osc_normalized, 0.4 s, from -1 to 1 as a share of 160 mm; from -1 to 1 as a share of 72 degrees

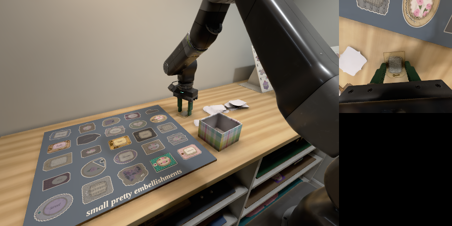R 668 -78 16, 0 0 -100, 94 34 0, 48. Base. Camera 84 320 403, 77 -41 -49, -48 -88 -1

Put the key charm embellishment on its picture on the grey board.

[-0.001, 0.000, -0.016, 0.000, 0.000, -0.003, 0.14, 0.000, 0.000, 0.000]
